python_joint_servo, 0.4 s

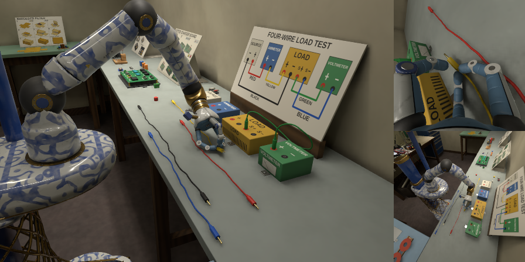R joints 0 50 15 99 -70 73 -32, 537 -107 14, 2 -80 -60, -2 60 -80, 17, tips 0 -31 132, 9 2 135, -9 2 135. Torso joints 513. Base. Camera 137 -855 474, 36 83 -43, 92 -40 0
arm.servo_j([0.006, 0.870, 0.270, 1.725, -1.222, 1.269, -0.560])
arm.gripper.move(0.017)
arm.move_thumb(0.000, -0.031, 0.132)
arm.move_index(0.009, 0.002, 0.135)
arm.move_middle(-0.009, 0.002, 0.135)
torso.move(0.513)
base.move(0.000, 0.000, 0.000)

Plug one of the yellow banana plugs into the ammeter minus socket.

arm.servo_j([0.006, 0.826, 0.278, 1.730, -1.199, 1.289, -0.595])
arm.gripper.move(0.001)
arm.move_thumb(0.000, -0.029, 0.132)
arm.move_index(0.004, 0.002, 0.133)
arm.move_middle(-0.004, 0.002, 0.133)
